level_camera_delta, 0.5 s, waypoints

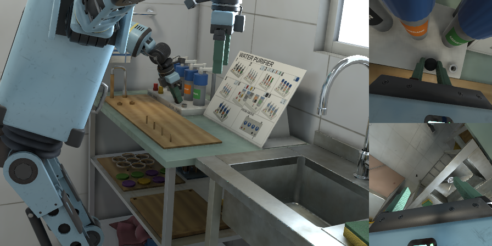R 95 190 1140, 0 100 0, 19 0 98, 110. L 1 490 2015, 39 90 19, 43 1 -90, 29. Base. Camera 543, 2 28 96, 100 -6 0

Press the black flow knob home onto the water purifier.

R501500501501499500500 L500508500499499500471 B500500500
